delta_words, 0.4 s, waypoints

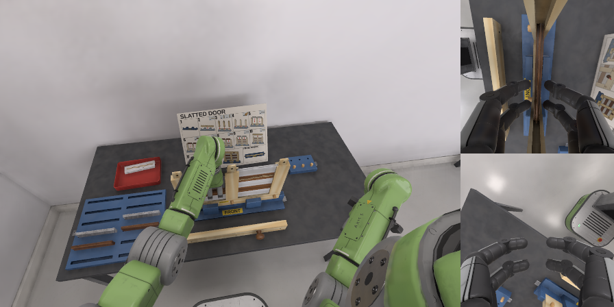R 416 721 257, 11 99 -4, -72 6 -69, 25, tips 18 -20 131, 18 20 131, -18 20 130, -18 -20 131. L -63 750 411, -1 100 1, -16 -1 99, 20, tips 18 18 146, 18 -18 146, -18 -18 146, -18 18 147. Base. Head -9 52. Camera 1639, 0 78 62, 100 0 0

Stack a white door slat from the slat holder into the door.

R right 0 tipaway 0 close 1t500500499i500500500m500499500r500500500 L left 4 up 151 near 1 tipaway 0 close 1t500500500i500500500m500500500r500500500 B500500500
